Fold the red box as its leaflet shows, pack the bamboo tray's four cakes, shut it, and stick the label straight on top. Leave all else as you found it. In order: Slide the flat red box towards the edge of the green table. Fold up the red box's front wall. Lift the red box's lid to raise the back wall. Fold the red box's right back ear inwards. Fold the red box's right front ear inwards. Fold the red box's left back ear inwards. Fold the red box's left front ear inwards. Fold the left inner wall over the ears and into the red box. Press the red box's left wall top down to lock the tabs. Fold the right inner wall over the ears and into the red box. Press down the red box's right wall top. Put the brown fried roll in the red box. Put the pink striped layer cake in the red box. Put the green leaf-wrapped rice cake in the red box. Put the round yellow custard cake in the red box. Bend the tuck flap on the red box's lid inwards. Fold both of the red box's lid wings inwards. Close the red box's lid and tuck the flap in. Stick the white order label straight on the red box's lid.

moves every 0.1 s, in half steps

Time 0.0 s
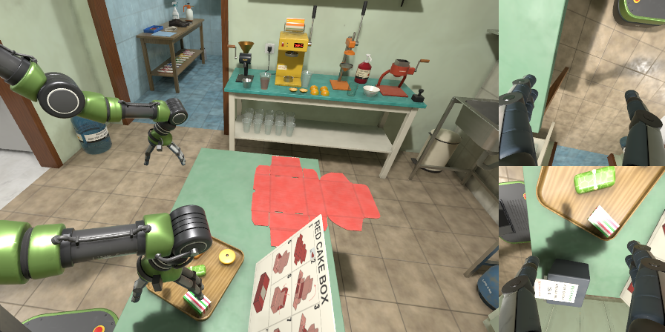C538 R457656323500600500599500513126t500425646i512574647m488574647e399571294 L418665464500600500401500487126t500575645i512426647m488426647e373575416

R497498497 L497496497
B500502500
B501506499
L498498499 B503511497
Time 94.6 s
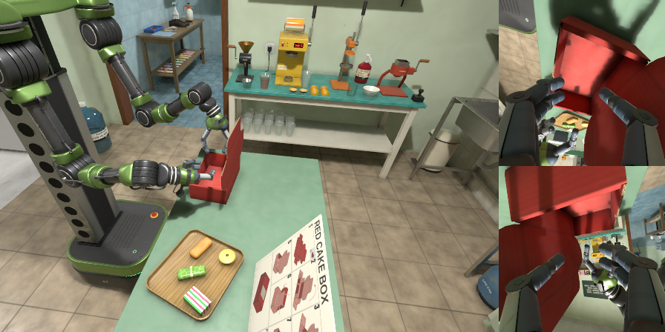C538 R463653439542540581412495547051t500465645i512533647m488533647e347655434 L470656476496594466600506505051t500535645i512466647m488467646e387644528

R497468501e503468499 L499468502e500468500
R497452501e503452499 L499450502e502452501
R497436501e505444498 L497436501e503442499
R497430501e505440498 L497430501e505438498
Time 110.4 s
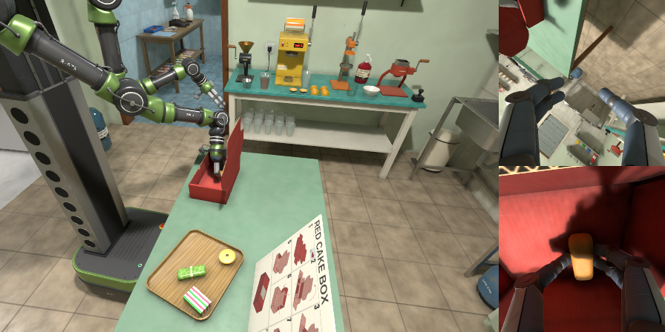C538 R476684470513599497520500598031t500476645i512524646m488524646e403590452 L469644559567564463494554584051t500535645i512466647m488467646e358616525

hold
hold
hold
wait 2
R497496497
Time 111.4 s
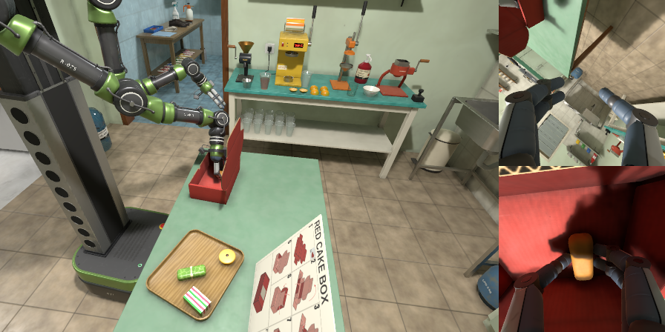C538 R476684470513599497520500598031t500476645i512524646m488524646e403591452 L469644559567564463494554584051t500535645i512466647m488467646e358616525

hold
Rt500501500i500499500
Rm500499500
Rt500499500i500501500m500501500
Rt500498500i500502500m500503500
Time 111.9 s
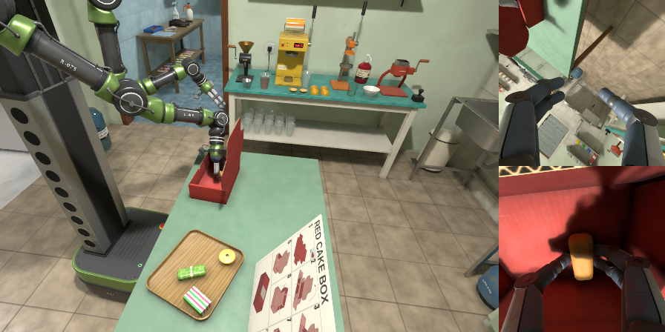C538 R476684470513599497520500598032t500475645i512525646m488524646e403591452 L469644559567564463494554584051t500535645i512466647m488467646e358616525

Rt500496500i500504500m500504500
Rt500496500i500504500
Rt500496500
Rm500502500
hold
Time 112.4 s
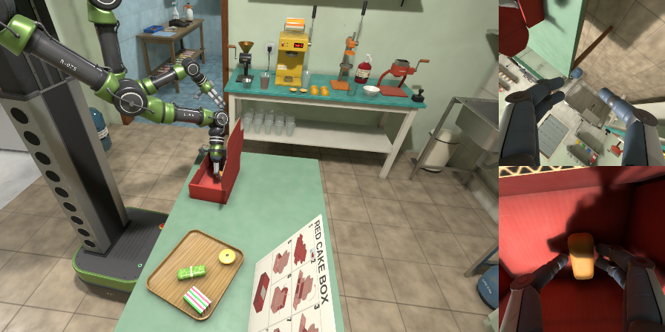C538 R476684470514599497520500598041t500470645i512529646m488529646e403591452 L469644559567564463494554584051t500535645i512466647m488467646e358616525

hold
R498494499
R498476499
R497458497
R496448490
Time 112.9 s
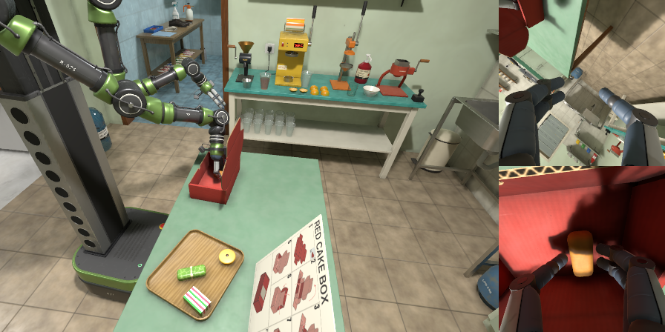C538 R476681470513599497520500598042t500470645i512529646m488529646e401592451 L469644559567564463494554584051t500535645i512466647m488467646e358616525

R492450477
R485466445
R480482415
R481506413
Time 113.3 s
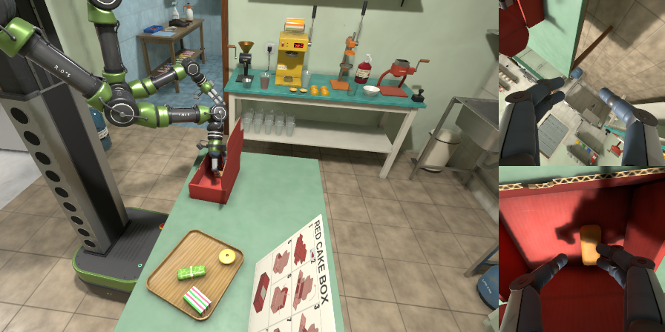C538 R475675464514599498520500598042t500470645i512529646m488529646e395599446 L469644559567564463494554584051t500535645i512466647m488467646e358616525

R484524433
R489540463
R495546485
R499540504
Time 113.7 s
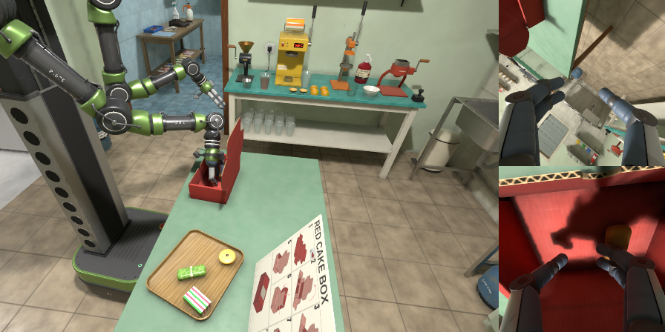C538 R473680456513599498520500598042t500470645i512529646m488529646e392602442 L469644559567564463494554584051t500535645i512466647m488467646e358616525

R503526520
R504512534
R506504539
R504502538
